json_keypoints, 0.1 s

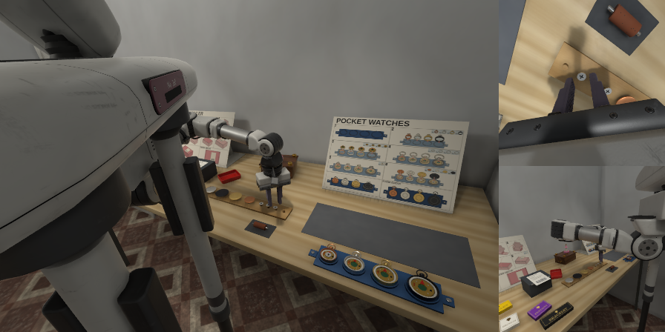R 392 -369 48, 0 0 -100, -18 98 0, 26. Base. Camera -292 -298 548, 89 1 -45, -5 -99 -11
{"arm": {"points": [392.3, -369.5, 167.8, 396.4, -391.9, 47.8, 388.0, -346.7, 47.9]}, "base": [0.0, 0.0, 0.000]}

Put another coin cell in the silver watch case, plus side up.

{"arm": {"points": [393.2, -369.7, 162.8, 397.4, -392.3, 42.8, 389.0, -347.0, 42.9]}, "base": [-0.1, -0.1, 0.000]}
